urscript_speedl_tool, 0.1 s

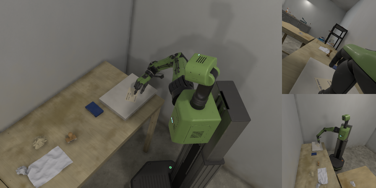R 149 1416 1231, -30 84 -46, -60 -54 -60, 44, tips 15 7 124, 15 87 125, 6 44 74, -10 40 66. Camera 1498, 9 75 65, 99 -12 0

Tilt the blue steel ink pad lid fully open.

speedl(in_tool([-0.033, 0.049, -0.021, -0.01, -0.03, -0.16]), a=5)
rq_move(138)
set_thumb([0.000, 0.000, 0.000])
set_index([0.000, 0.000, 0.000])
set_middle([0.000, 0.000, 0.000])
set_ring([0.000, 0.000, 0.000])
